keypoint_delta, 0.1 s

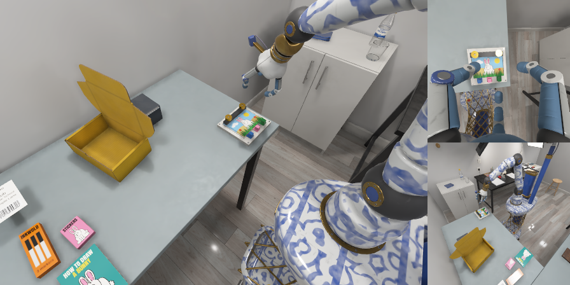R 156 448 610, -18 91 37, 95 7 30, 73, tips 0 -45 146, 38 22 146, -39 22 146. Base. Camera 651, 1 78 62, 100 -2 0

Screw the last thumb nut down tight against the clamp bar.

done
